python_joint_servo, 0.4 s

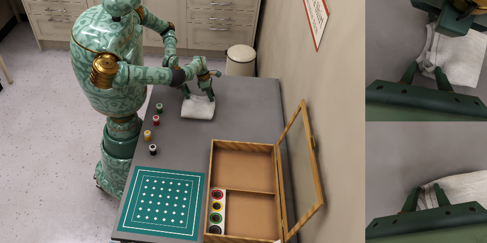R joints 75 -22 -110 50 84 -89 -69, 484 117 22, 37 -17 -91, -4 -99 16, 41. L joints 39 43 -81 129 42 -95 118, 352 126 24, 45 -13 -88, 5 -98 17, 47. Torso joints 351. Base. Camera 497 -1266 1261, -9 69 -72, 99 11 -1
right.servo_j([1.316, -0.378, -1.928, 0.874, 1.465, -1.550, -1.204])
right.gripper.move(0.041)
left.servo_j([0.688, 0.758, -1.408, 2.251, 0.736, -1.659, 2.054])
left.gripper.move(0.047)
torso.move(0.351)
base.move(0.000, 0.000, 0.000)

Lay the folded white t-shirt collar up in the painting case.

right.servo_j([1.301, -0.386, -1.931, 0.840, 1.452, -1.530, -1.229])
left.servo_j([0.688, 0.758, -1.409, 2.242, 0.732, -1.647, 2.047])
